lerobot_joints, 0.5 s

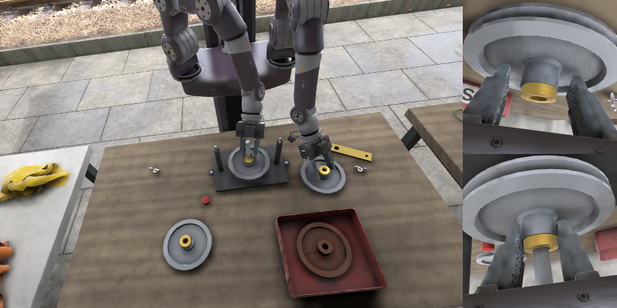R joints -49 8 69 84 -92 35 149, 403 6 67, 63 -16 -76, 25 97 0, 37. L joints 0 4 84 74 -136 25 161, 474 257 30, 56 30 -77, -47 88 0, 62. Torso joints 748. Base. Camera 855 -45 716, -59 -1 -81, 9 99 -8
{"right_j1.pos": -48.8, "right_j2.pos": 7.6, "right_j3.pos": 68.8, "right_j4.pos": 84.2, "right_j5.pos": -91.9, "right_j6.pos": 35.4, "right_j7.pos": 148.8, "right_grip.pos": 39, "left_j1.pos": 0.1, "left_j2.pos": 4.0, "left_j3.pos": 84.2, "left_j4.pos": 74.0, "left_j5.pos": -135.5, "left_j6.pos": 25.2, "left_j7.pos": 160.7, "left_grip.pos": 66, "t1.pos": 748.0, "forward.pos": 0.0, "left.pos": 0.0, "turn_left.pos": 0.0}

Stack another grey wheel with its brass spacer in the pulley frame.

{"right_j1.pos": -49.1, "right_j2.pos": 10.9, "right_j3.pos": 71.9, "right_j4.pos": 79.8, "right_j5.pos": -94.5, "right_j6.pos": 35.7, "right_j7.pos": 152.2, "right_grip.pos": 0, "left_j1.pos": 0.1, "left_j2.pos": 4.6, "left_j3.pos": 84.1, "left_j4.pos": 73.6, "left_j5.pos": -135.4, "left_j6.pos": 25.1, "left_j7.pos": 160.6, "left_grip.pos": 23, "t1.pos": 748.1, "forward.pos": 0.0, "left.pos": 0.0, "turn_left.pos": 0.0}
